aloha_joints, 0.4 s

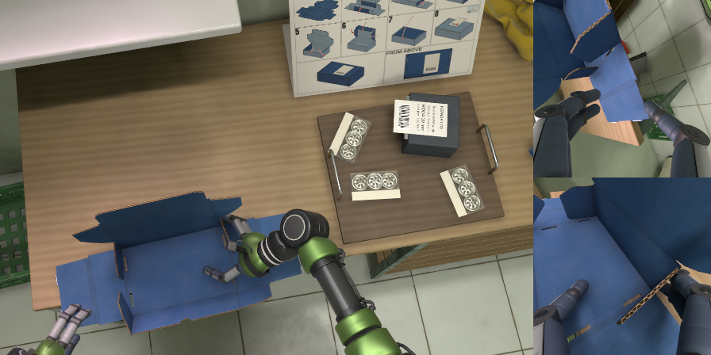R joints -15 10 65 56 -85 5, 519 75 25, 40 69 -60, 91 -40 15, 95, tips 0 -56 145, 12 57 146, -12 56 147. L joints 41 -12 106 1 -93 -73, 397 373 56, 57 -34 -74, -61 42 -67, 60, tips 0 39 146, 12 -37 147, -12 -38 147. Torso joints 691. Base. Camera 280 0 1354, 27 -4 -96, -17 -98 0
[0.708, -0.202, 1.858, 0.023, -1.618, -1.281, 0.47, 0.000, 0.039, 0.146, 0.012, -0.037, 0.147, -0.012, -0.038, 0.147, -0.269, 0.182, 1.140, 0.980, -1.485, 0.086, 0.76, 0.000, -0.056, 0.145, 0.012, 0.057, 0.146, -0.012, 0.056, 0.147, 0.691, 0.000, 0.000, 0.000]

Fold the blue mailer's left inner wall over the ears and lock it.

[0.799, -0.340, 1.885, 0.160, -1.402, -0.872, 0.47, 0.000, 0.039, 0.146, 0.012, -0.038, 0.147, -0.012, -0.038, 0.146, -0.280, 0.175, 1.139, 0.957, -1.454, 0.080, 0.73, 0.000, -0.055, 0.146, 0.012, 0.055, 0.146, -0.012, 0.053, 0.146, 0.691, 0.000, 0.000, -0.001]
